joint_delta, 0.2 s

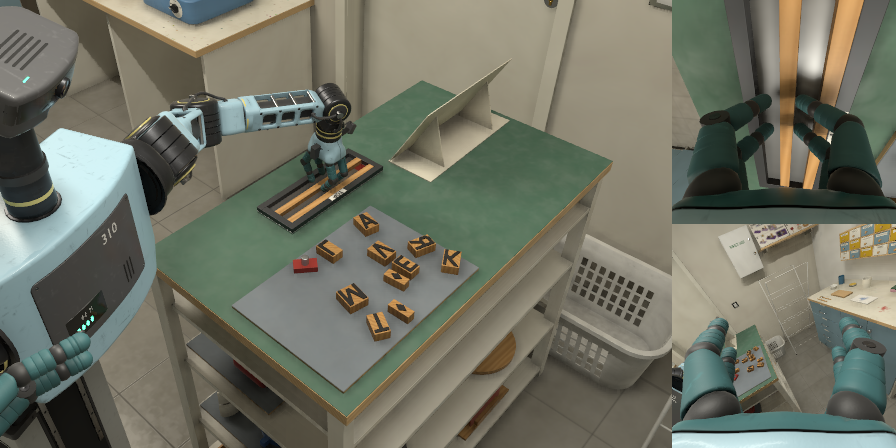R joints 27 53 42 128 -70 82 -71, 368 -273 551, 66 74 -10, 68 -65 -34, 112, tips 19 -66 131, 19 66 131, -19 66 131, -19 -66 131. L joints -47 55 53 70 -120 86 -66, 141 720 25, -13 5 -99, 93 -35 -14, 24, tips 18 19 131, 19 -20 130, -19 -19 131, -19 19 131. Torso joints 781. Base. Camera 659 -486 1032, -28 70 -66, 93 37 0

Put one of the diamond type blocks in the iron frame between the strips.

L464493498551469521543502t500502500i500499501m500499500r500502500 B500500500
